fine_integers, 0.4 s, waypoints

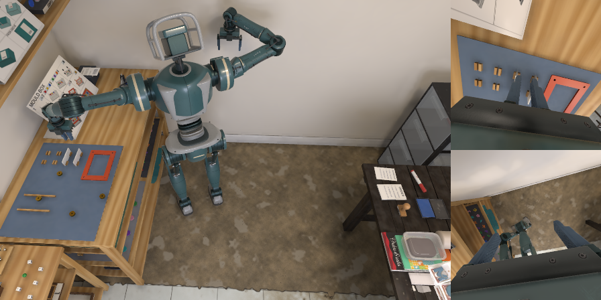R 331 -357 287, 1 1 -100, -39 -92 -1, 110. L 118 632 113, 0 1 -100, -36 -93 -1, 20. Base. Camera -1120 189 1402, 55 -20 -81, -34 -94 0
33118,-35711,28675,-30703,6230,-135,11000,11784,63238,11295,-30824,5735,50,1970,0,0,0

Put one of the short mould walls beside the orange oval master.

33122,-35690,28675,-30767,6132,-72,11000,6201,67802,9295,-30793,5831,145,1969,-53,28,2
